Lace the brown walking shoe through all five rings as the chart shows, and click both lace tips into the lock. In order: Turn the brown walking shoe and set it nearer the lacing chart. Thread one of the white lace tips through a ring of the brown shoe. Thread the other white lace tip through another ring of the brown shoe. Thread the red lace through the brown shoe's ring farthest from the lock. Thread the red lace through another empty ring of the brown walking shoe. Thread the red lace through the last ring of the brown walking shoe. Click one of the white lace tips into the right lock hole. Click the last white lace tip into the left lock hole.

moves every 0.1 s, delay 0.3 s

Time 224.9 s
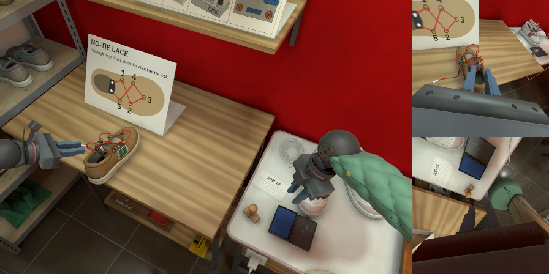C552 R559688342474596495520500402024e618616228 L398691389569553549558500418020e243638320

L487503508496514508500
L487504508496515508500
L485505510497517510500
L483508514497521513500e508500518
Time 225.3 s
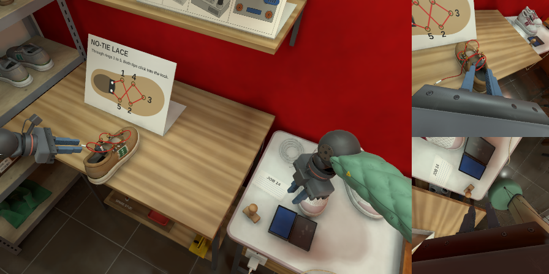C552 R559688342474596495520500402024e618616228 L394693392571560536546500411024e243635320

L481511517496525516500
L480518522496525521500
L478528529498523529500
L479535535501522535500
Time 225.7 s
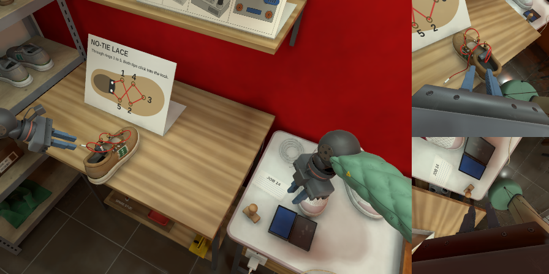C552 R559688342474596495520500402024e618616228 L388696397568572515521501402024e244633323

L481538537504521538500
L486533532506516538500e547513556
L491526526509511539500e549507554
L496520519511506541500
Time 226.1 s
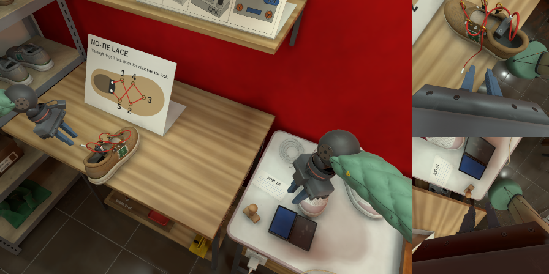C552 R559688342474596495520500402024e618616228 L379708410535594495487500401024e255638339

L500515513512502541500
L502513510511500535500
L503513507509500526500
L502516503506500516500
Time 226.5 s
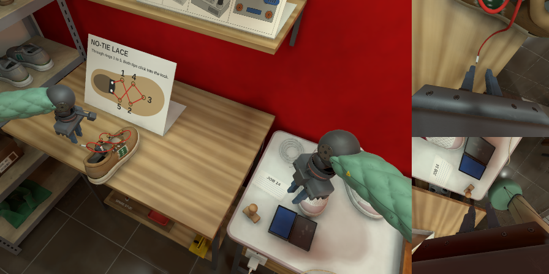C552 R559688342474596495520500402024e618616227 L376719420481598505473499404024e272641359

L500516501
L499511500
hold
hold
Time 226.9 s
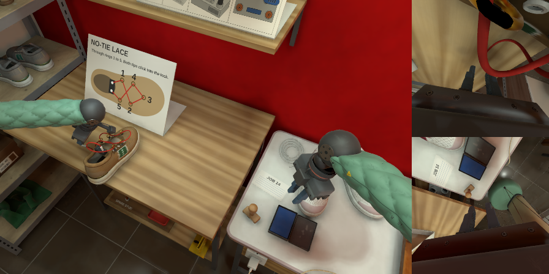C552 R559688342474596495520500402024e618616227 L377725422451586514473500404024e289645372

hold
L499499499
hold
hold
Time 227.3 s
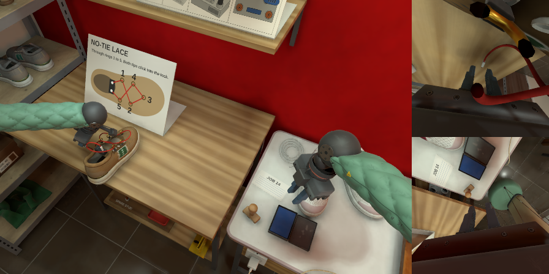C552 R559688342474596495520500402024e618616227 L378727423451586514473500404024e290647373

hold
L498505498
L497511496500499500500
L497514497
L498511498
L498507499
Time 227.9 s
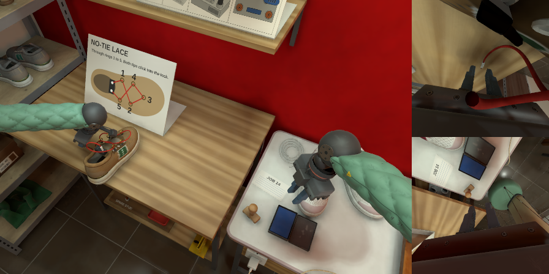C552 R559688342474596495520500402024e618616227 L377729422451586514473500404024e290647372

hold
L499501499500500500476
hold
hold
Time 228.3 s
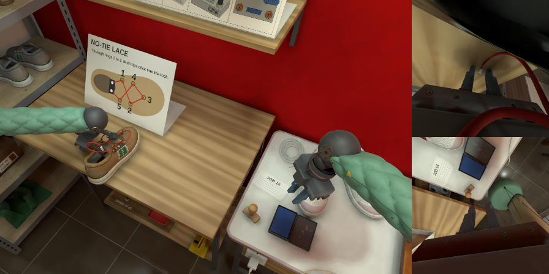C552 R559688342474596495520500402024e618616227 L377732422451586514474500404024e290649372

hold
hold
hold
L499494499499500494500
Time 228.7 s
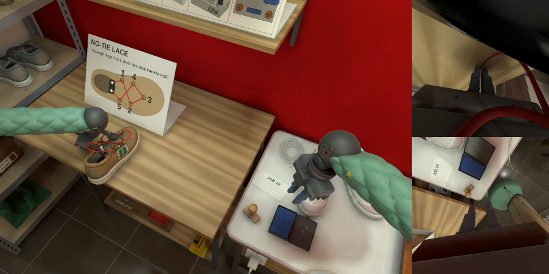C552 R559688342474596495520500402024e618616228 L377732421450586514474500404005e290649372

L500486499497500487500e485493491
L502475497494500478500e473487483
L505467495492501471500e466486476
L507467493489504464500e462491469
L509472492488507461500e462494466
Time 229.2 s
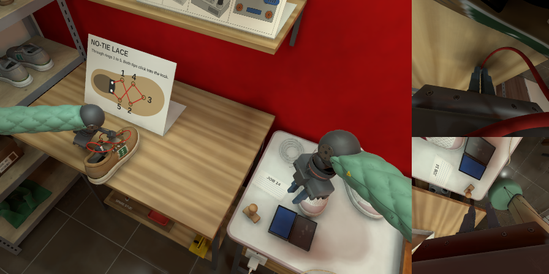C552 R559688342474596495520500402024e618616228 L377731421458590512474500404005e286648370

L511476490486509459500
L512473490485510459500
L514471488484510460500
L517468486483511461500
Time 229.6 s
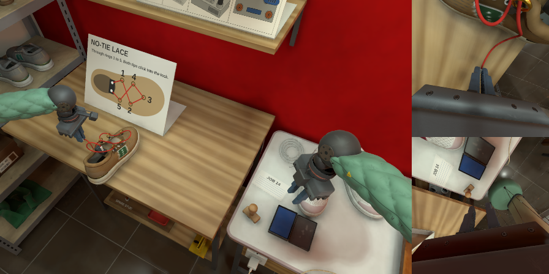C552 R559688341474596495520500402024e618616227 L380719419501600499469499405005e271643358

L520466483481512462500
L522466481481512466500e509521504
L524473480485509476500e511516508
L525481479491506485500
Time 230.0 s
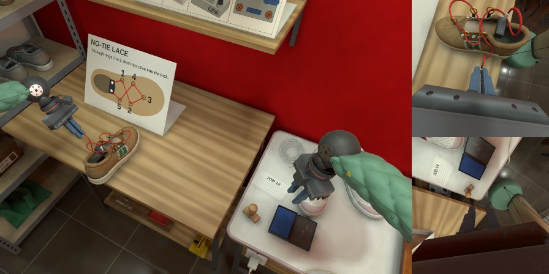C552 R559688342474596495520500402024e618616227 L386708414551582474455500411005e262645348

L527489477495503492500
L525496478
L519502484
L510507491
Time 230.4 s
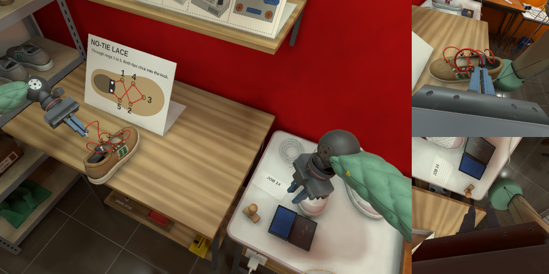C552 R559688342474596495520500402024e618616227 L395697407571552452444500417005e264650348

L503506496
hold
hold
hold
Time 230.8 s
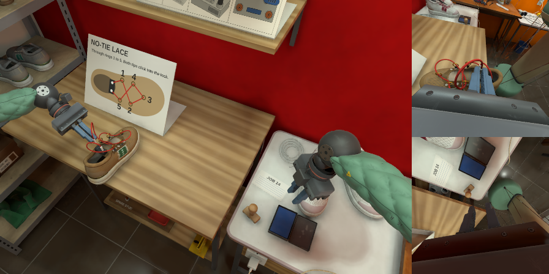C552 R559688342474596495520500402024e618616227 L403698400572549451443500418005e266653349

hold
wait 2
L498502499
L498504498
L498503498
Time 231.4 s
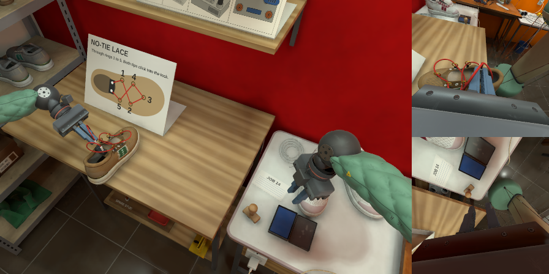C552 R559688342474596495520500402024e618616227 L404698400572549451443500418005e266653349

hold
hold
hold
hold
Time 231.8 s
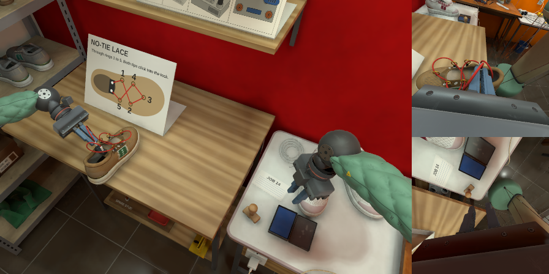C552 R559688342474596495520500402024e618616227 L403700400572549451443500418005e266654349

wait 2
L499501499
L499503499
L499504499
L499503499
L499502499
hold
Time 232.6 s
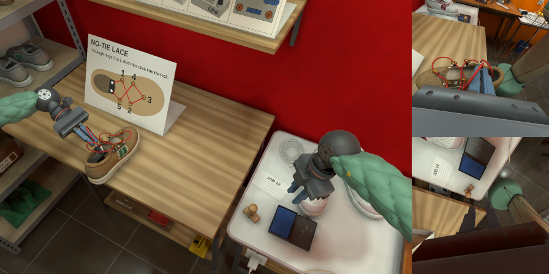C552 R559688342474596495520500402024e618616227 L403701400572549451443500418005e266654349

hold
L499504499
L499507499
L499509499e505502505
L499509499
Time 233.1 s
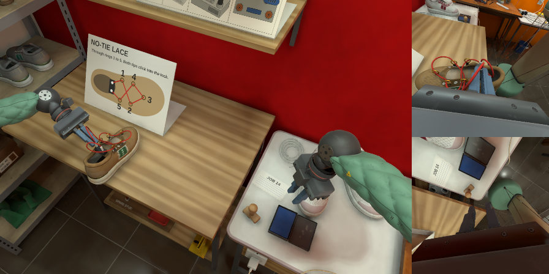C552 R559688342474596495520500402024e618616227 L403701400572549451443500418005e266655349

L499506499
hold
hold
L499503499
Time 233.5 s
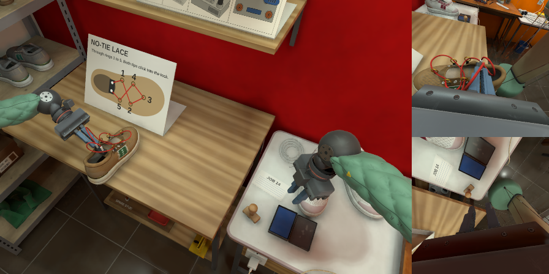C552 R559688342474596495520500402024e618616228 L403703400572548450443500418005e266655349

L499500499
L499498499
L499496499
hold
L499496499
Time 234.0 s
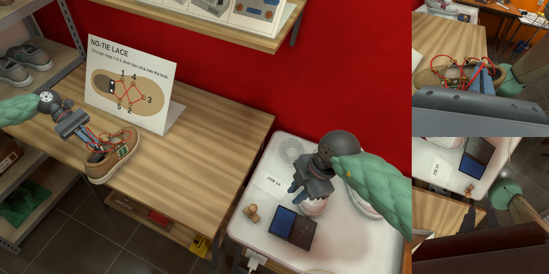C552 R559688342474596495520500402024e618616228 L403703400572549450443500418005e266655349

hold
L499497499
hold
hold
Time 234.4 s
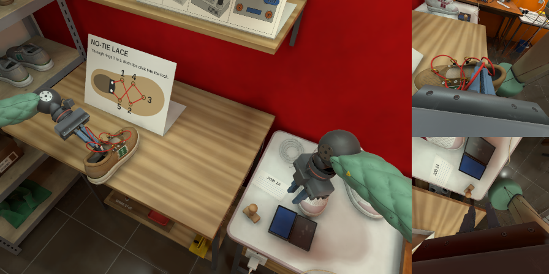C552 R559688342474596495520500402024e618616227 L403702400572550451443500418005e266654349

hold
L499500499
L499501499500500500515
hold
L500500500
hold
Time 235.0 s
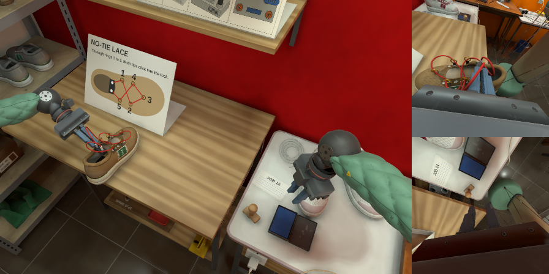C552 R559688342474596495520500402024e618616227 L403703400571549451443500418005e266654349

L498499500
L493494504
L486488508
L480483512
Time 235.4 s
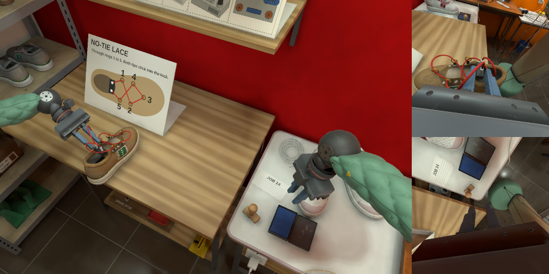C552 R559688342474596495520500402024e618616227 L403703400571550451443500418020e266654349

L476480515
L473476517e497489500
L470474519500500500540e497489500
L468472521e497489500
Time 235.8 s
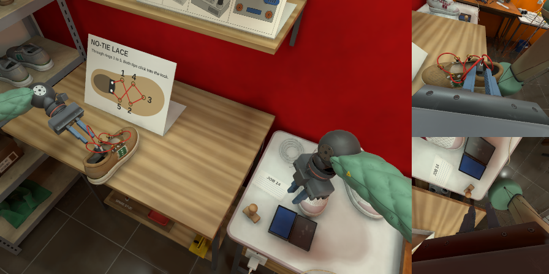C552 R559688342474596495520500402024e618616227 L397698404571550451443500418020e264653348

L471474518e499491502
L478479514
L484485510
L492492504
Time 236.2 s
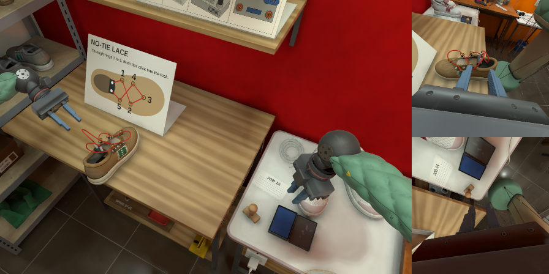C552 R559688342474596495520500402024e618616227 L385688412572550451443500418048e261647346

hold
hold
hold
L500499499
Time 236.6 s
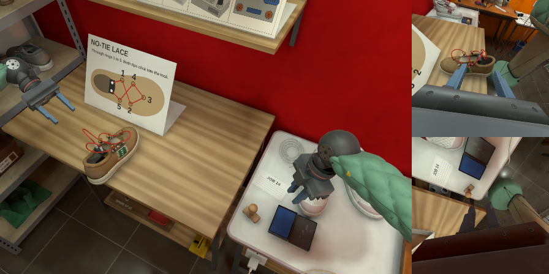C552 R559688342474596495520500402024e618616227 L380683416572550451443500418060e260644345

hold
hold
hold
hold
